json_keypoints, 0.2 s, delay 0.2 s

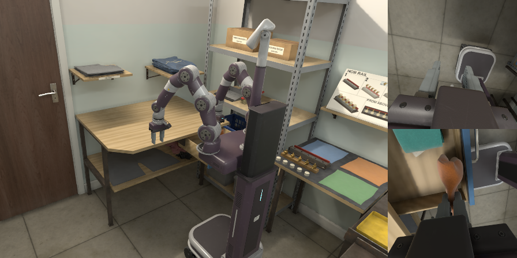R 355 -160 888, -8 0 -100, -100 0 8, 10. L 353 331 950, 4 0 -100, 0 -100 0, 45. Base. Camera -908 1113 1744, 69 -58 -43, -62 -78 6
{"right": {"points": [364.5, -160.4, 1007.8, 369.7, -160.5, 887.0, 340.1, -160.5, 889.4]}, "left": {"points": [348.2, 331.5, 1069.5, 353.2, 298.8, 949.7, 353.3, 363.5, 949.5]}, "base": [0.0, 0.0, 0.000]}

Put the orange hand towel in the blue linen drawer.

{"right": {"points": [351.1, -160.6, 985.8, 350.7, -160.6, 865.1, 325.3, -160.7, 867.9]}, "left": {"points": [348.2, 331.6, 1069.5, 353.0, 298.9, 949.7, 353.2, 363.6, 949.6]}, "base": [-0.2, 0.0, 0.000]}
